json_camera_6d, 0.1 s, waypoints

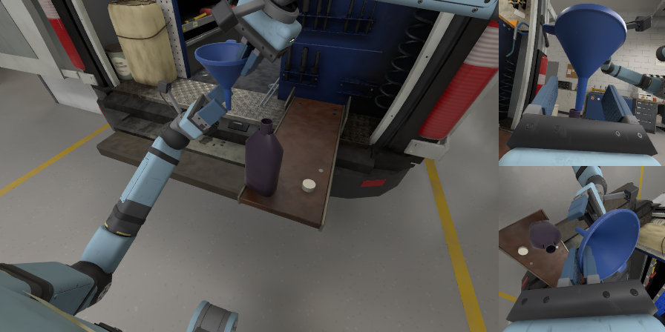R -6 -192 403, -43 43 79, -73 -68 -2, 9. L -64 -151 481, 76 -41 -50, -10 70 -71, 73. Camera 517, 0 -72 -69
{"right": {"position": [-0.006, -0.192, 0.403], "rotation": [-0.530, 0.591, -0.608, -0.733, -0.680, -0.023], "gripper": 0.009}, "left": {"position": [-0.064, -0.151, 0.481], "rotation": [-0.639, -0.592, -0.491, -0.099, 0.696, -0.711], "gripper": 0.073}}

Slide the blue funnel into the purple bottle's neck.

{"right": {"position": [0.024, -0.192, 0.403], "rotation": [-0.529, 0.593, -0.607, -0.737, -0.675, -0.016], "gripper": 0.000}, "left": {"position": [-0.094, -0.151, 0.481], "rotation": [-0.639, -0.593, -0.490, -0.102, 0.697, -0.710], "gripper": 0.094}}
